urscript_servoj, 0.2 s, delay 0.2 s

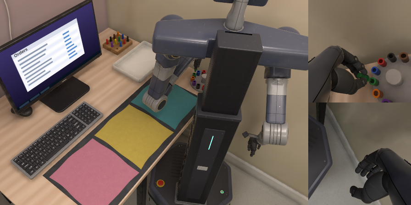R joints -5 -49 19 81 52 -21 -53, 61 -290 503, -30 1 -96, 96 0 -30, 30, tips 15 24 125, 21 69 125, 4 69 125, -12 70 122, -28 72 109. L joints -52 -8 16 128 -16 -84 26, 355 68 819, 4 -2 -100, -99 13 -4, 3, tips 15 -38 124, 24 -55 126, 6 -57 125, -10 -43 56, -22 -42 51. Torso joints 529. Base. Camera -862 182 1843, 66 6 -74, 13 -99 4
servoj([-0.0888, -0.8550, 0.3291, 1.4102, 0.9118, -0.3598, -0.9179]) # right
rq_move(176) # right
set_thumb([0.015, 0.024, 0.125]) # right
set_index([0.021, 0.069, 0.125]) # right
set_middle([0.004, 0.069, 0.125]) # right
set_ring([-0.012, 0.070, 0.122]) # right
set_little([-0.028, 0.072, 0.109]) # right
servoj([-0.9089, -0.1462, 0.2759, 2.2275, -0.2723, -1.4663, 0.4590]) # left
rq_move(247) # left
set_thumb([0.015, -0.038, 0.124]) # left
set_index([0.024, -0.055, 0.126]) # left
set_middle([0.006, -0.057, 0.125]) # left
set_ring([-0.010, -0.043, 0.056]) # left
set_little([-0.022, -0.042, 0.051]) # left
set_torso([0.529])
set_base([0.000, 0.000, 0.0000])

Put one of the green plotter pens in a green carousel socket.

rq_move(177) # right
set_middle([0.004, 0.069, 0.126]) # right
set_ring([-0.012, 0.071, 0.122]) # right
set_little([-0.027, 0.073, 0.109]) # right
servoj([-0.9073, -0.1597, 0.2738, 2.2174, -0.2694, -1.4431, 0.4679]) # left
rq_move(255) # left
set_thumb([0.015, -0.045, 0.122]) # left
set_index([0.023, -0.051, 0.123]) # left
set_middle([0.006, -0.053, 0.124]) # left
set_ring([-0.011, -0.043, 0.056]) # left
set_base([0.000, 0.000, -0.0001])
